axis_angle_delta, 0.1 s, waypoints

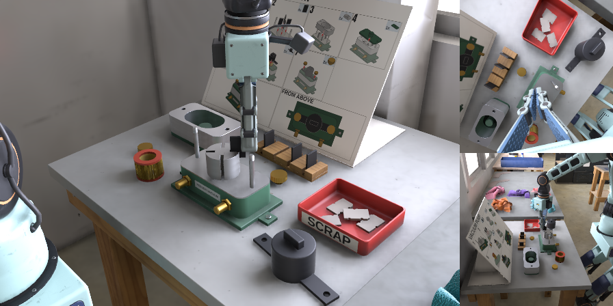R 442 -28 112, -1 1 -100, -71 -70 0, 3. Camera -55 -538 513, 57 64 -51, 73 -68 -5

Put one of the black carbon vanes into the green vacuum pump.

position: -0.1 0.0 -1.6; rotation: -0.45 0.00 0.89 1.0; gripper: 0.0
